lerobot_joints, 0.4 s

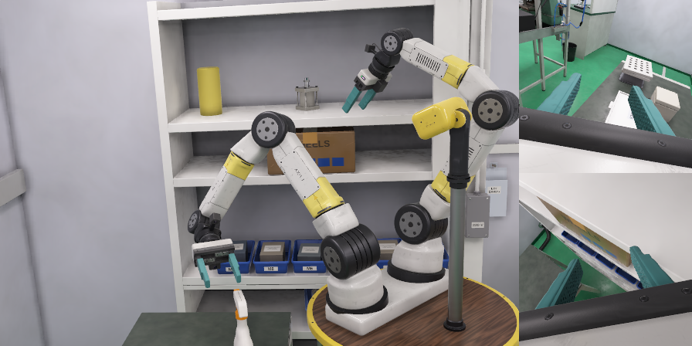R joints -6 -34 6 100 -11 76 6, 359 -180 1417, 63 2 -77, 3 -100 0, 70. L joints -10 35 -44 119 -42 85 147, 247 458 1063, -88 40 -25, 41 91 0, 70. Camera -944 1264 1709, 76 -60 -25, -63 -77 -6
{"right_j1.pos": -6.1, "right_j2.pos": -33.6, "right_j3.pos": 6.2, "right_j4.pos": 99.9, "right_j5.pos": -10.9, "right_j6.pos": 76.0, "right_j7.pos": 6.5, "right_grip.pos": 64, "left_j1.pos": -9.5, "left_j2.pos": 34.7, "left_j3.pos": -44.5, "left_j4.pos": 119.0, "left_j5.pos": -42.3, "left_j6.pos": 85.1, "left_j7.pos": 147.4, "left_grip.pos": 63}

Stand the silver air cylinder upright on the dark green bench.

{"right_j1.pos": -4.3, "right_j2.pos": -27.0, "right_j3.pos": 4.5, "right_j4.pos": 96.0, "right_j5.pos": -13.6, "right_j6.pos": 59.7, "right_j7.pos": 7.2, "right_grip.pos": 64, "left_j1.pos": -8.3, "left_j2.pos": 29.1, "left_j3.pos": -47.0, "left_j4.pos": 116.5, "left_j5.pos": -44.9, "left_j6.pos": 86.0, "left_j7.pos": 142.7, "left_grip.pos": 63}
